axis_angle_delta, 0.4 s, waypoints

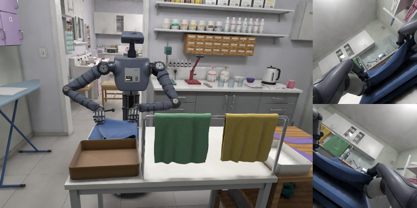R 468 -220 68, 83 9 -55, 55 4 83, 2, tips 19 43 121, 21 62 126, 4 58 126, -13 53 122, -27 55 109. L 449 -33 71, 82 -19 -55, -54 11 -84, 1, tips 17 -36 124, 22 -51 126, 4 -52 124, -12 -47 122, -28 -49 110. Base. Camera 1727 -93 614, -93 18 -31, 17 98 4

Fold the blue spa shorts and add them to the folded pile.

right position: -1.2 0.0 -0.1; rotation: 0.09 -0.64 -0.76 0.1; gripper: 0.0; thumb: 0.0 2.1 -1.0; index: -0.1 -1.9 -0.7; middle: 0.0 -1.0 -0.5; ring: 0.0 0.0 0.0; little: 0.0 0.0 0.0
left position: -1.4 0.1 -0.2; rotation: 0.50 -0.79 0.36 0.1; gripper: 0.0; thumb: 0.2 -3.0 -1.4; index: -0.4 2.1 -1.0; middle: 0.0 0.5 -0.3; ring: 0.0 0.0 0.0; little: 0.0 0.0 0.0
base: 0.0 0.0 0.0
